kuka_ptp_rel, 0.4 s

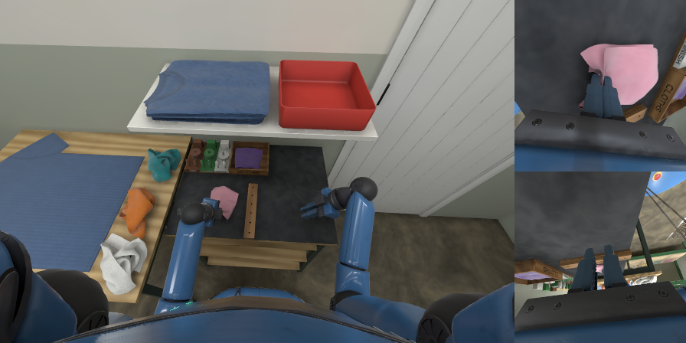R joints 12 2 110 41 -115 -85, 430 -157 90, 0 60 -80, -100 0 0, 15. L joints -3 -14 117 4 -75 -99, 451 183 24, 47 -9 -88, 86 -17 48, 4. Torso joints 619. Head 3 54. Camera 103 4 794, 58 3 -81, 5 -100 0

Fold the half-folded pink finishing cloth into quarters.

L: PTP_REL {A1 0.05, A2 0.15, A3 0.09, A4 0.02, A5 -0.25, A6 -0.03}
L: GRIP(0.0)
